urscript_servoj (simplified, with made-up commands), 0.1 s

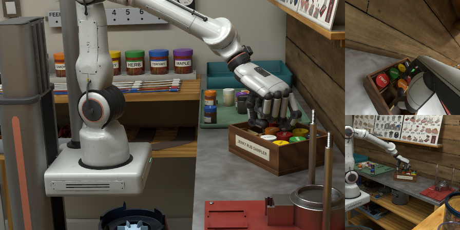R joints 16 -7 123 -33 32 28, 558 -170 66, 4 -3 -100, 83 -55 5, 19, tips 25 39 155, 25 95 157, 9 64 89, -14 61 79, -31 59 72. Torso joints 368. Base. Camera 410 -1591 509, -8 96 -26, 100 7 -4
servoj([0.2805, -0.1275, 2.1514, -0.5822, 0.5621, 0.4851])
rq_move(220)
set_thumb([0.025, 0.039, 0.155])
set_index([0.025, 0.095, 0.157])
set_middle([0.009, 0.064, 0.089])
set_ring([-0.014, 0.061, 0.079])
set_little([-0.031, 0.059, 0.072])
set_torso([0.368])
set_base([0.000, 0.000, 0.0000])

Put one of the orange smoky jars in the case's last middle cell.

servoj([0.2804, -0.1258, 2.1552, -0.5865, 0.5581, 0.4922])
rq_move(248)
set_thumb([0.026, 0.055, 0.148])
set_index([0.027, 0.080, 0.150])
set_middle([0.009, 0.064, 0.090])
set_ring([-0.014, 0.062, 0.079])
set_little([-0.030, 0.059, 0.073])
set_base([0.000, 0.000, 0.0003])
